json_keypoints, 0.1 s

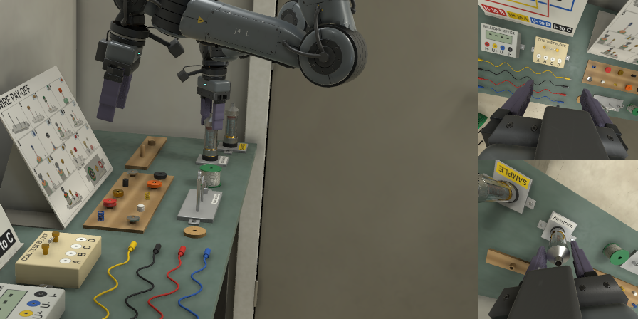R 371 -452 111, -1 0 -100, -76 64 1, 49. L 323 261 305, 19 5 -98, 25 -97 0, 94. Base. Camera -297 1542 641, 27 -92 -29, -95 -30 6
{"right": {"points": [372.0, -452.6, 230.5, 397.3, -474.4, 110.1, 344.3, -429.8, 110.9]}, "left": {"points": [300.1, 254.7, 422.1, 337.3, 205.5, 304.5, 309.3, 316.0, 304.6]}, "base": [0.0, 0.0, 0.000]}

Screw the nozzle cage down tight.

{"right": {"points": [370.9, -453.5, 230.5, 404.1, -460.5, 110.3, 336.8, -444.2, 110.7]}, "left": {"points": [300.1, 254.6, 422.1, 337.3, 205.4, 304.5, 309.3, 315.9, 304.7]}}
